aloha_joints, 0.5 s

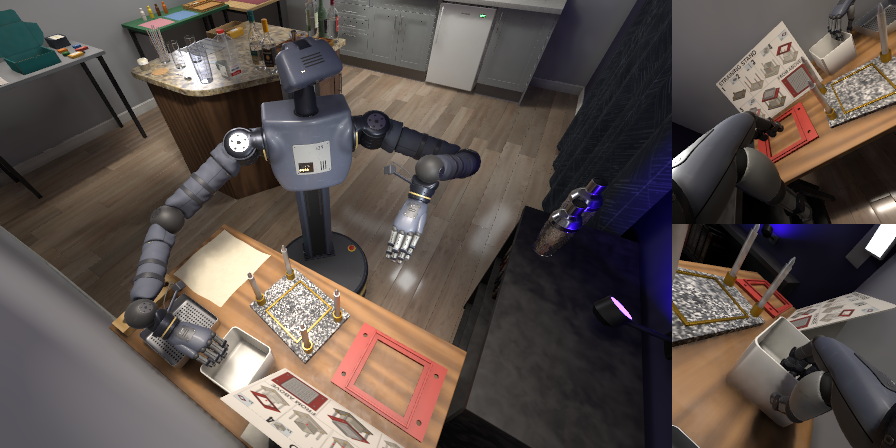R joints 51 54 -45 63 116 -67 -72, 611 -358 79, 14 26 -96, 47 83 29, 20, tips 15 29 124, 21 64 125, 4 64 125, -13 65 122, -27 67 109. L joints 64 60 -43 123 80 -77 17, 480 189 253, 7 -6 -100, -76 64 -9, 96, tips 15 12 123, 21 -106 124, 4 -106 125, -12 -107 122, -28 -104 102. Torso joints 641. Base. Camera 972 -70 950, -65 11 -75, 19 98 -2
[1.120, 1.047, -0.754, 2.150, 1.390, -1.339, 0.297, 1.00, 0.015, 0.012, 0.123, 0.021, -0.106, 0.124, 0.004, -0.106, 0.125, -0.012, -0.107, 0.122, -0.028, -0.104, 0.102, 0.891, 0.947, -0.790, 1.101, 2.023, -1.162, -1.249, 0.21, 0.015, 0.029, 0.124, 0.021, 0.064, 0.125, 0.004, 0.064, 0.125, -0.013, 0.065, 0.122, -0.027, 0.067, 0.109, 0.641, 0.000, 0.000, 0.000]

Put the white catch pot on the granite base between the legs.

[1.120, 1.047, -0.754, 2.150, 1.390, -1.339, 0.297, 1.00, 0.015, 0.012, 0.123, 0.021, -0.106, 0.124, 0.004, -0.106, 0.125, -0.012, -0.107, 0.122, -0.028, -0.104, 0.102, 0.878, 0.940, -0.788, 1.094, 2.021, -1.153, -1.263, 0.16, 0.015, 0.032, 0.124, 0.021, 0.061, 0.125, 0.004, 0.060, 0.125, -0.013, 0.061, 0.122, -0.027, 0.063, 0.109, 0.641, 0.000, 0.000, 0.000]
